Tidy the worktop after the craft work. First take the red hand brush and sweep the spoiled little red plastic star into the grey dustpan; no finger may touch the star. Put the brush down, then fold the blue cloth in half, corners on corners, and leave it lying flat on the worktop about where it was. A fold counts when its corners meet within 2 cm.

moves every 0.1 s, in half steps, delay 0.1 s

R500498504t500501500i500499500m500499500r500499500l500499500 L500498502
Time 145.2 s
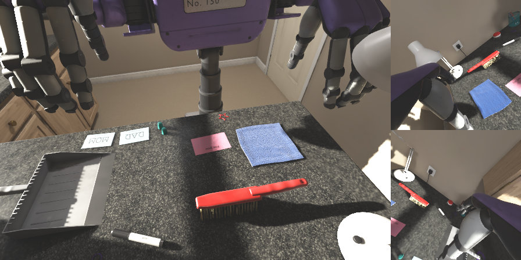C544 R442545343500600500514500401168t526482716i537682718m507683719r478684713l451681680e334523419 L575573368500600500486500599168t526519716i537318718m507317719r478316713l451319680e685522435

R512502497t500509501i500491501m500491500r500491500l500494504
R529510489t500512501i500485501m500488500r500488500l500492504
R555522478500500502500t500515501i500487500m500488500r500488500
R574532468t500513500i500489500m500488500r500488500
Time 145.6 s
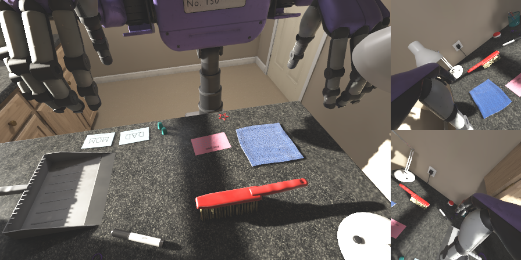C544 R446547342500600500514500401152t526493717i537668720m507672719r478673713l451673684e335523417 L575572368500600500486500599168t526519716i537318718m507317719r478316713l451319680e685522435

R585538463t500512500i500488500m500488500r500488500l500499501
R589538462498500502500t500512500i500488500m500488500r500488500l500499501e578504430
R589536462t500513500i500489500m500488500r500488500l500496502e578502436
R591538464t500511500i500488500m500488500r500488500l501491504 L500498504
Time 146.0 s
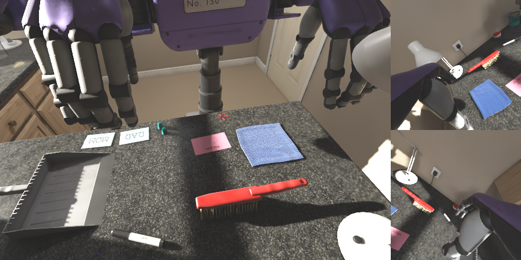C544 R464555333498600502513502401119t526510718i537653719m507657719r478657713l451672685e349522405 L575572368500600500486500599168t526519716i537318718m507317719r478316713l451319680e685522435

R591540464494500499500t500510500i500488500m500488500r500488500l501491504
R589540462t500509500i500488500m500488500r500488500l500491503
R589538460494500499500t500509500i500488500m500488500r500488500l500490503e582518449
R591538462t500509500i500488500m500488500r500488500l500490502e584516453
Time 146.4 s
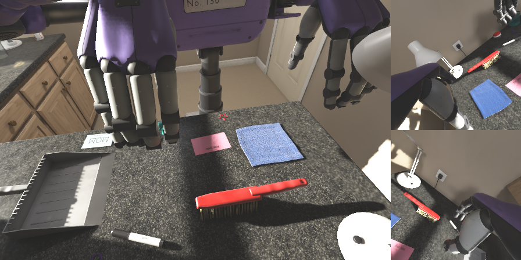C544 R483564325496600502513502401090t526523718i537637719m507640719r478641713l452659690e365522393 L575573368500600500486500599168t526519716i537318718m507317719r478316713l451319680e685522435

R591538464t500509500i500495500m500489500r500489500l500485501e586522455
R589538462494500499500t500509500i500496500m500495500r500495500e585522459
R589538462t500498500m500500499r500497500l500489499
R589538462t500506499i500493499m500497499l500489500 L500498504
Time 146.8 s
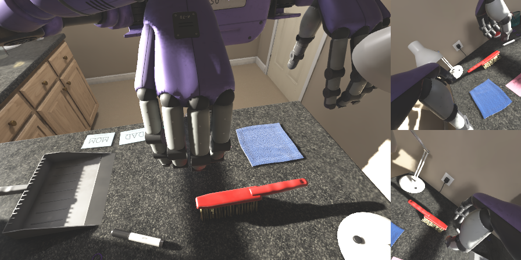C544 R502572316494600503513503401068t526534718i537628720m507629719r478629713l452642691e383523384 L575573368500600500486500599168t526519716i537318718m507317719r478316713l451319680e685522435

R587544464492500497500t500502500i500499500m500498500l500498500
R583550463t500504500l500495500e579534475
R568562472492500497500t500506499i500498500m500499500e567538479
R546576481t501515497i500492498m500496499e542550483
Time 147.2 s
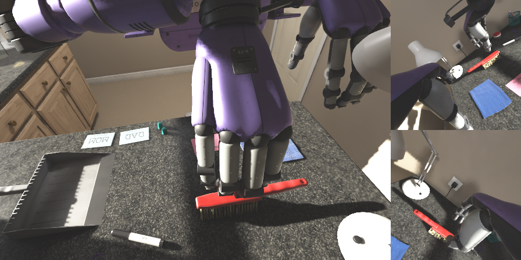C544 R520582307494600503513503401064t526536717i537626719m507627719r478628713l452634691e402526378 L575573368500600500486500599168t526519716i537318718m507317719r478316713l451319680e685523435

R525574491t500499500i500502500m500500501
R506558499i500505501
R500534502m500502501
R498512504496500498500t500497501
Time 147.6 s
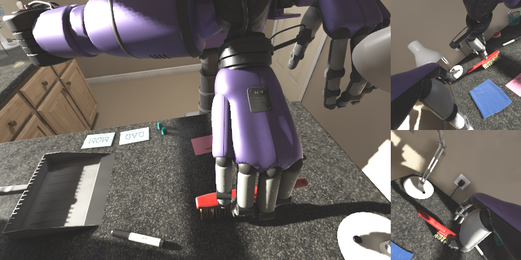C544 R525596305494600500513501401062t526538717i537626719m507627720r478628713l452631691e407533376 L575573368500600500486500599168t526519716i537318718m507317719r478316713l451319680e686523435

hold
hold
hold
hold
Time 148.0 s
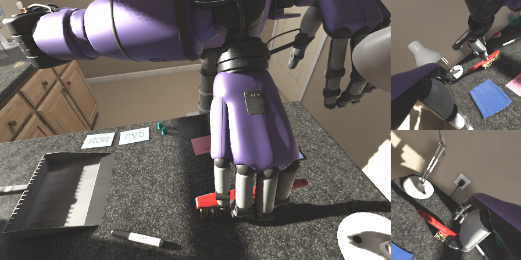C544 R525597305495600499513500401064t526536718i537627720m507627720r478628713l452631691e406534376 L576573368500600500486500599168t526519716i537318718m507317719r478316713l451319680e686523435

hold
R502496504
hold
hold
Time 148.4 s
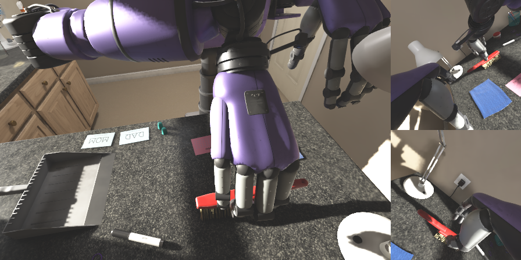C544 R525597305495600499513500401064t526536718i537627720m507627720r478628713l452631691e406535376 L575573368500600500486500599168t526519716i537318718m507317719r478316713l451319680e686523435

R500498504
hold
R500502504
R502522502
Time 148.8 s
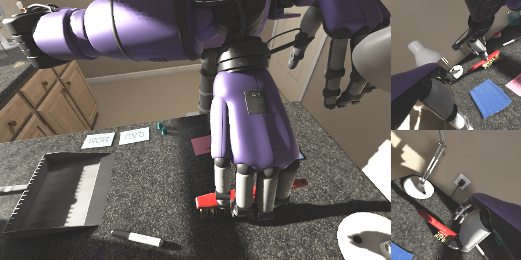C544 R525597305495600499513500401064t526536718i537627720m507627720r478628713l452631691e406534376 L575573368500600500486500599168t526519716i537318718m507317719r478316713l451319680e686523435

R504542500
R504554498e517538494
R504552498e515530496
R502544504e515530496
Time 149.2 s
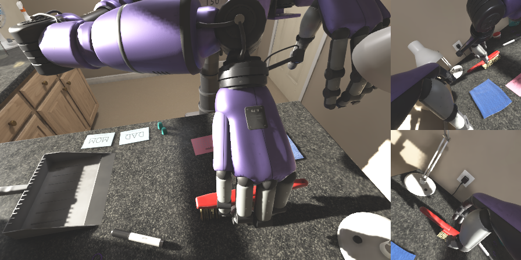C544 R526606305494600500513500401064t526536718i537627720m507627720r478628713l452631691e407538376 L576573368500600500486500599168t526519716i537318718m507317719r478316713l451319680e686523435

R502532504
R500518504
hold
hold
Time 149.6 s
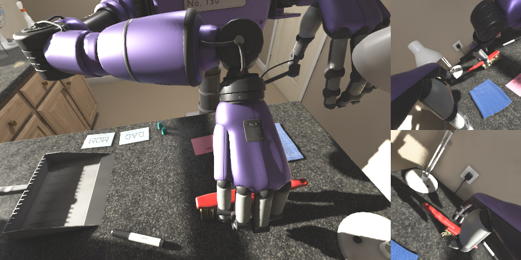C544 R526613305495600499513500401064t526536718i537627720m507627720r478628713l452631691e406542376 L576573368500600500486500599168t526519716i537318718m507317719r478316713l451319680e686523435

Rt500506500i500494500m500494500r500495500l500495500
hold
Rt500505500i500494500m500494500r500495500l500495500
Rt500504500i500494500m500494500r500495500l500495500
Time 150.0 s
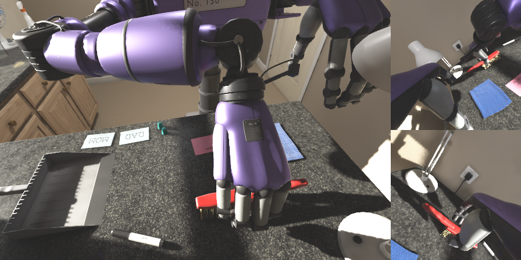C544 R526613305495600499513500401053t527542718i537621720m507621720r478623713l452627691e406542376 L576573368500600500486500599168t526519716i537318718m507317719r478316713l451319680e686522435

Rt500504500i500494500m500494500r500495500l500495500
Rt500504500i500494500m500494500r500495500l500495500
Rt500504500i500494500m500494500r500495500l500495500
Rt499505500i500494500m500494500r500495500l500495500
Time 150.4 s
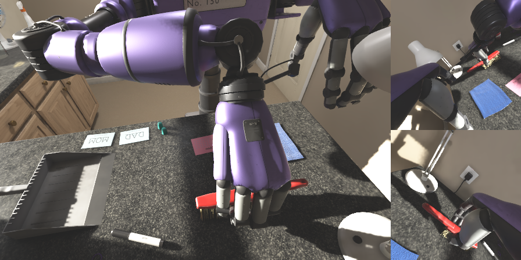C544 R526613305495600499513500401041t527546718i536614720m507614720r478617713l452620691e406542376 L576573368500600500486500599168t526519716i537318718m507317719r478316713l451319680e686522435

Rt499505500i500494500m500494500r500495500l500495500
Rt500499500i500494500m500494500r500495500l500495500
Rt500502499i500499499m500499499r500493500l500493500
R500498502t501516496i500494498m500497498r500492500l500492500
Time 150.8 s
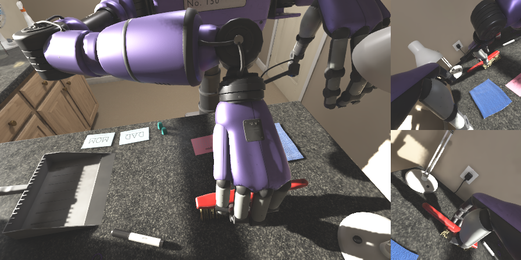C544 R526612305495600499513500401034t526547718i537607720m507607720r478610713l452614691e406542376 L576573368500600500486500599168t526519716i537318718m507317719r478316713l451319680e686522435

Rt502530492i500489496m500495497
Rt503535490i499483495m500492497r500495498
Rt502533490i499482494r501494498
Rt502533490i499481494m500491497l500499500
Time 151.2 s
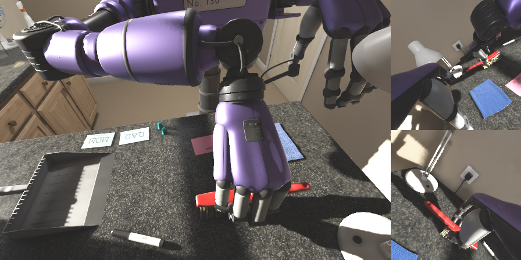C544 R526613305495600499513500401030t528552717i537608720m507608719r478606713l452607691e406542376 L575573368500600500486500599168t526519716i537318718m507317719r478316713l451319680e686522435

Rt501533490
Rr500495498
hold
R500492502
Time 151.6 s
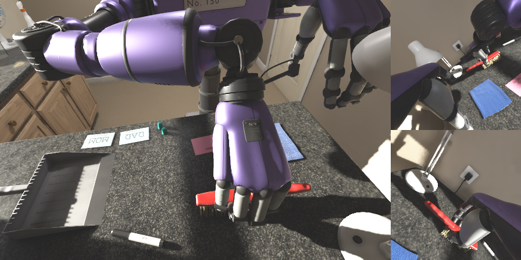C544 R526613305495600499513500401030t528552718i536608720m507607719r478605713l452606691e406542376 L575573368500600500486500599168t526519716i537318718m507317719r478316713l451319680e686522435

R500474504
R501452512500498500500
R502436536500486500500
R505438565500472502500e477482505
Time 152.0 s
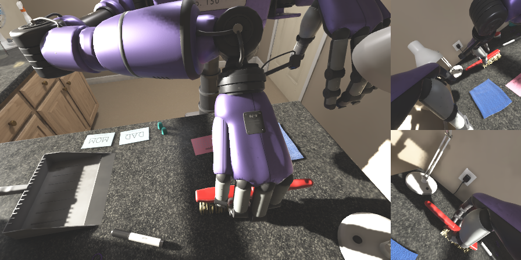C544 R526607306495600499515500401030t528552718i536608720m507607719r478605713l452606691e406540376 L576573368500600500486500599168t526519716i537318718m507317719r478316713l451319680e686523435

R504460589500460502500t499533490e457496509
R504484603502454500500e450508510
R504500609504452500500
R504500607504452500500
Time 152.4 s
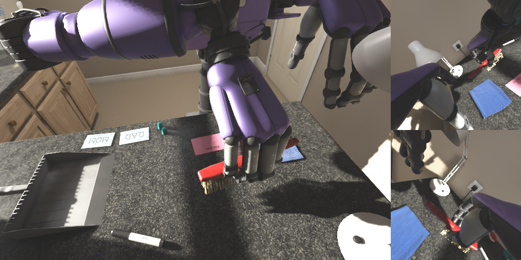C544 R527600325495600496544498410030t528552718i536608720m507607719r478605713l452606691e395537378 L575573368500600500486500599168t526519716i537318718m507317719r478316713l451319680e686523435

R504498609506450501500
R504498609506450501500e467522510
R504500609506452501500e467518510
R504500607506452501500e473518509
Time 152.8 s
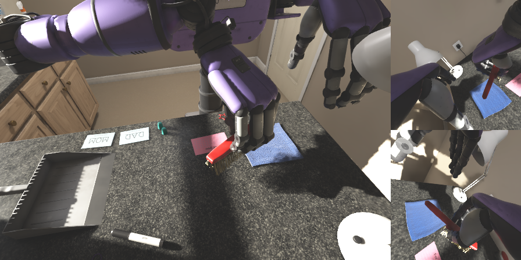C544 R528600348496600493573498432030t528552718i536608720m507607719r478605713l452606691e385540381 L575572368500600500486500599168t526519716i537318718m507317719r478316713l451319680e686523435

R506500609508452501500e481522506
R504498607508452501500e487522505
R504500609506452501500t498533490r501495498e492524503
R506498609506452501500e498524500
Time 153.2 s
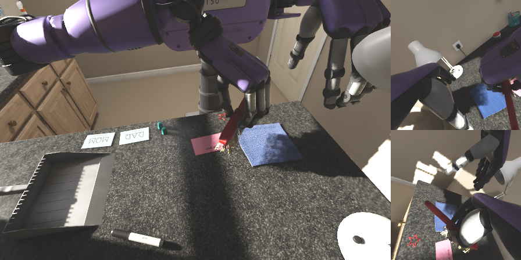C544 R529600370498600493593499463030t528552718i536608720m507607719r478605713l452606691e379541384 L575573368500600500486500599168t526519716i537318718m507317719r478316713l451319680e686523435

R506498609506452501500e500524498
R506500607506452501500
R506500607506452501500
R504502607506454501500
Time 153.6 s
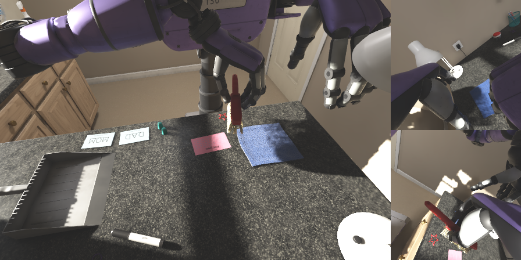C544 R530600393500600493600500498030t527552718i536608720m506607719r478606713l452606691e378544384 L575573368500600500486500599168t526519716i537318718m507317719r478316713l451319680e686522435

R503510595504460500500
R503522577504466502500e521532490
R501534546506480503500t497533489e511534495
R497536522506492501500
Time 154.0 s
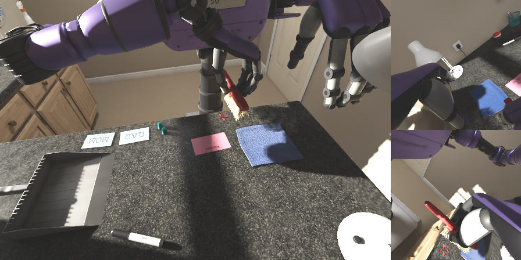C544 R530604411501600493596501527030t527552718i536608720m507607719r478606713l452606691e382547382 L575573368500600500486500599168t526519716i537318718m507317719r478316713l451319680e686523435

R497522508
R498506504
hold
hold
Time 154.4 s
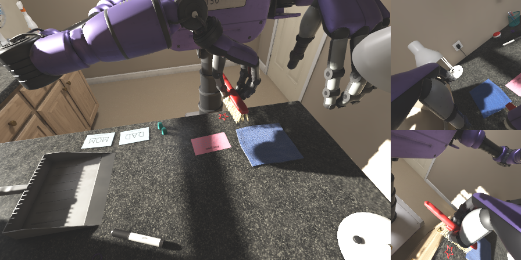C544 R530608412502600495596500528030t527552718i536608720m506607719r478606713l452606691e382551382 L575573368500600500486500599168t526519716i537318718m507317719r478316713l451319680e686522435

R499514506496504500500
R495530509492506499500
R479526508
R464510500496500498500
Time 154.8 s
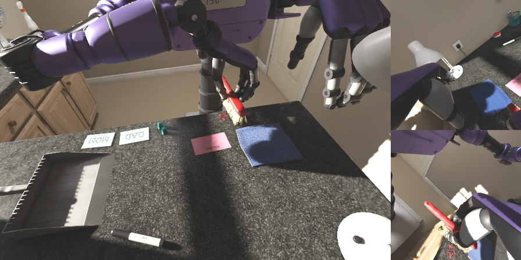C544 R529612413501600492597501525030t527552718i536608720m506607719r478606713l452606691e381552382 L576573368500600500486500599168t526519716i537318718m507317719r478316713l451319680e686522435

R450502494498498498500
R442502495500496500500
R438502495500496502500e434510533
R434500494502494502500e433506537
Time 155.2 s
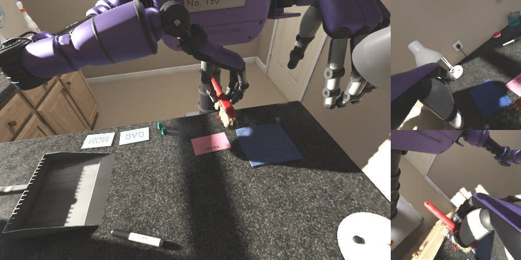C544 R519613411504599491596499527030t527552718i536608720m506607719r478606713l452606691e370555388 L575573368500600500486500599168t526519716i537318718m507317719r478316713l451319680e686523435

R428500492502492504500
R427498488502490504500
R427502486502490504500
R427500486502490504500
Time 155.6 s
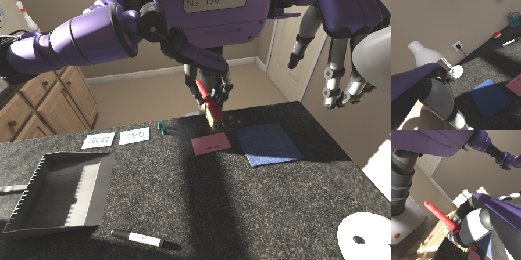C544 R504613409505599490594498534030t527552718i536608720m506607719r478606713l452606691e354555397 L575573368500600500486500599168t526519716i537318718m507317719r478316713l451319680e686523435

R427500484501490506500
R429500484501490506500t497532490m501492497e464500532
R442500483501492506500
R455498487501494506500
